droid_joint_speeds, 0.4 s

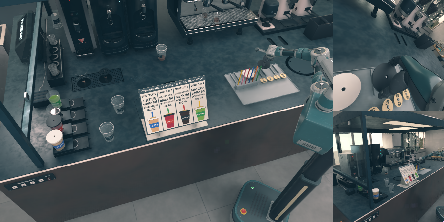R joints 69 84 -94 69 56 -57 87, 420 -710 103, 1 0 -100, 11 -99 0, 85, tips 14 -4 125, 24 96 125, 6 96 125, -9 40 59, -21 40 54. Torso joints 848. Base. Camera 279 1043 1438, 32 -56 -77, -87 -50 0

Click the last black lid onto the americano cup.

[0.28, 0.19, 0.34, 0.26, -0.03, -0.48, -0.36, 0.27, 0.000, 0.000, 0.000, 0.000, 0.000, 0.000, 0.000, 0.000, 0.000, -0.001, 0.002, -0.004, -0.002, 0.005, -0.008, 0.000, 0.000, 0.000, 0.000]
